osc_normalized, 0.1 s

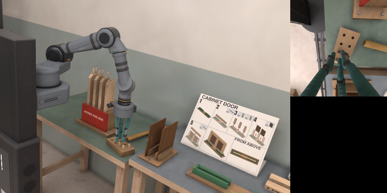R 320 -273 795, 0 0 -100, 70 71 0, 22. Base. Camera -655 -1073 1503, 77 54 -34, 60 -79 12

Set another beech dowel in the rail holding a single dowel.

[0.001, -0.001, -0.005, 0.000, 0.000, 0.000, 0.65, 0.000, 0.000, 0.000]
